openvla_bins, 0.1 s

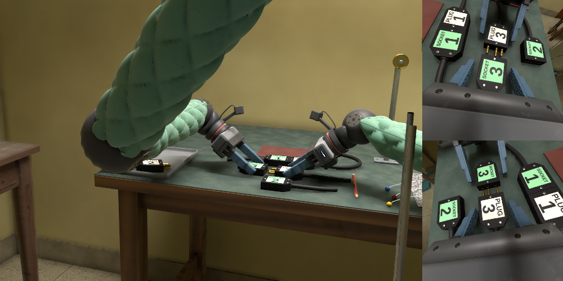R 211 77 1152, -74 53 41, 34 -22 91, 65. L 117 68 1184, 73 68 -10, -34 22 -91, 74. Camera 1174, 2 -97 -25

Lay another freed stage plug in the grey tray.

130 124 126 128 128 128 151 129 124 127 128 128 128 171
